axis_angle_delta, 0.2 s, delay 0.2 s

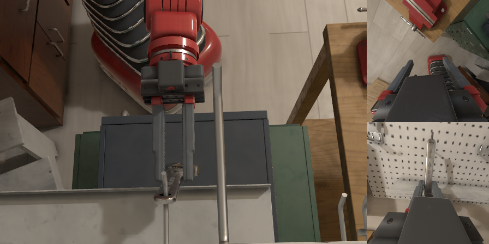R 747 -481 323, 70 -71 0, -71 -70 0, 23. L 655 169 124, 0 0 -100, 0 -100 0, 80. Camera 863 -531 844, -28 19 -94, 72 69 -7

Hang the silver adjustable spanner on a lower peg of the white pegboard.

right position: 0.0 0.1 0.0; rotation: 0.65 0.67 -0.36 0.2; gripper: 5.0
left position: 0.0 0.0 0.0; rotation: -0.03 -0.99 -0.10 0.1
